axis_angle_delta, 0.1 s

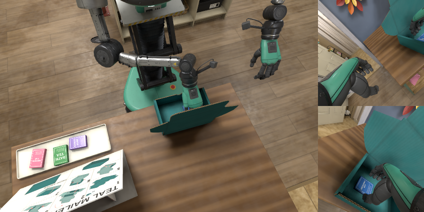R 469 39 847, -1 0 -100, 100 -2 -1, 57, tips 15 10 124, 21 82 126, 4 83 126, -12 83 122, -27 85 109. L 424 330 931, 7 -2 -100, -98 17 -8, 46, tips 15 -16 124, 21 -77 126, 4 -78 125, -12 -78 121, -27 -80 109. Base. Camera 700 -198 1598, -35 12 -93, 32 95 1

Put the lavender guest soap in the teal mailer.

right position: -0.5 -0.7 4.3; rotation: -0.30 0.94 0.16 0.2; gripper: 5.7; thumb: 0.0 0.0 0.0; middle: 0.0 0.0 0.0; ring: 0.0 0.1 0.0; little: 0.0 0.0 0.0
left position: 0.0 0.0 0.0; gripper: 4.6; thumb: 0.0 0.0 0.0; middle: 0.0 0.0 0.0; little: 0.0 0.0 0.0
base: 0.0 0.0 0.0
